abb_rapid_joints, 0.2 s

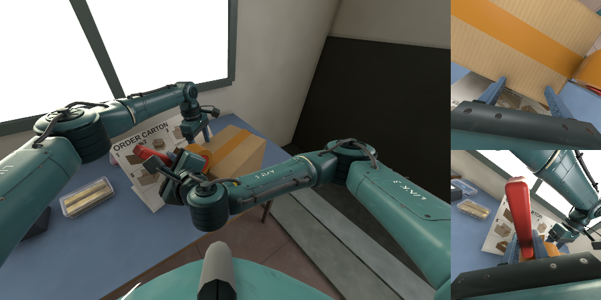R joints 74 11 -95 122 0 -77 39, 416 135 319, 78 56 -28, 57 -46 68, 24. L joints 88 8 -95 42 102 -84 -82, 602 72 217, -8 -16 -98, -91 42 0, 80. Torso joints 431. Base. Head -2 41. Camera 112 -3 617, 76 -3 -65, -3 -100 0
T_ROB_R: MoveAbsJ [74.4,10.7,-94.5,121.8,0.0,-77.1,39.1], vmax, fine, tool0;
T_ROB_R: g_MoveTo 24.4;
T_ROB_L: MoveAbsJ [88.1,8.3,-94.6,42.1,102.4,-84.2,-82.1], vmax, fine, tool0;
T_ROB_L: g_MoveTo 79.8;
Set_torso [430.9];
Set_base [0.0,0.0,0.0];
Set_head [-2.0,41.0];

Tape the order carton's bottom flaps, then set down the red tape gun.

T_ROB_R: MoveAbsJ [75.0,11.0,-92.9,121.8,2.3,-77.4,39.7], vmax, fine, tool0;
T_ROB_R: g_MoveTo 0.0;
T_ROB_L: MoveAbsJ [87.5,8.3,-94.8,41.9,102.2,-83.6,-82.3], vmax, fine, tool0;
T_ROB_L: g_MoveTo 79.9;
Set_base [0.1,-0.1,0.0];
